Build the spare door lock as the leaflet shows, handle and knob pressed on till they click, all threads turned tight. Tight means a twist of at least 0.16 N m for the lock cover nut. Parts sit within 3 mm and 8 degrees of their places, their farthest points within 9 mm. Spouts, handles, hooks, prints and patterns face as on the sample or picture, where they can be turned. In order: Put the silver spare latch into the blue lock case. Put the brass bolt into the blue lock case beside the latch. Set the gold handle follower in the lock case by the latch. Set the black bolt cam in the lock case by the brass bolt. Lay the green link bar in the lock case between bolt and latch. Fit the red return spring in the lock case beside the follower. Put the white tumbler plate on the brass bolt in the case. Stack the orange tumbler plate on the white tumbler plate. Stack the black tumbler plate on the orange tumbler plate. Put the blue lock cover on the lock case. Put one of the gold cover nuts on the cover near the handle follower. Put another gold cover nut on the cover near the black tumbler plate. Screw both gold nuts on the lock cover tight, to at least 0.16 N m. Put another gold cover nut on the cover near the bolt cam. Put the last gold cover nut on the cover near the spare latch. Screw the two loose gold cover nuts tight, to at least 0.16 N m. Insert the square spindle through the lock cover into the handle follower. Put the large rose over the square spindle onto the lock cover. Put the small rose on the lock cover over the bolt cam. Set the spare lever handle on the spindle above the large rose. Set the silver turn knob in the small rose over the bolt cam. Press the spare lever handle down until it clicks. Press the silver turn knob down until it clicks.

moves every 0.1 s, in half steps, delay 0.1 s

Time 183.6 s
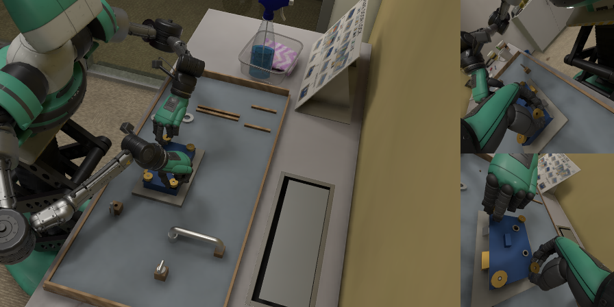C546 R482753468500600500583500556016t515527625i524557625m505557625r490543556l478542551e404714393 L474750508502600499550500587014t515469624i524444625m506437625r490458556l478458550e464728604

L500516500
L501516502500500500500
L501516502
hold
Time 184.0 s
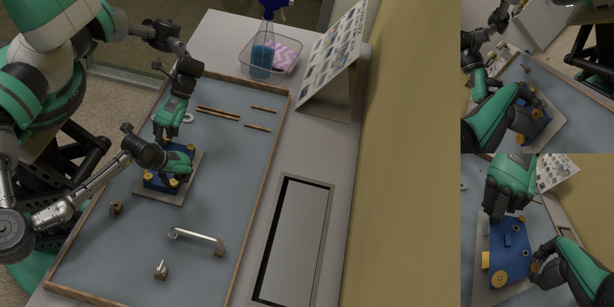C546 R482753468500600500583499556016t515527625i524557625m505558625r490543556l478542551e404714393 L473751508502600499550500587012t516469624i523446625m506438624r490458556l478458550e464729604

hold
Lt499488496m500509496r500499500
Lt500500501i500501500m500499502
L496498501495500498500t500499500
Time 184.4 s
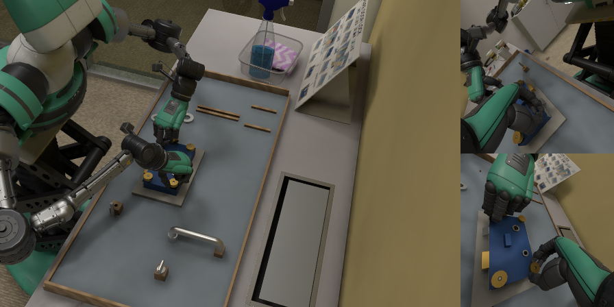C546 R482753468500600500583500556016t515527625i524557625m505557625r490543556l478542551e404714393 L474753508502600499550500587000t516459621i523448624m506445621r490457556l478458550e464729604

L495498504492500495500t500501501m500497502
Lt499499500i500502500m501500500
L500502500t500497500i500503500m500502500
L502502499t499504502i501498501m500499501r500503510l501503509
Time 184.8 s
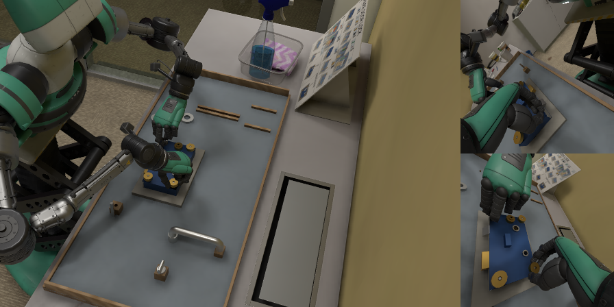C546 R482753468500600500583500556016t515527625i524557625m505558625r490543556l478542551e404714393 L473753509504600495550502587000t516460622i523449624m506442624r490457556l478458550e462729607

Lt499501502i501501501m500502502
L501500502t499505501m500503501
L499500504i500502500m500504500
Lt500497499i499502499m500502499
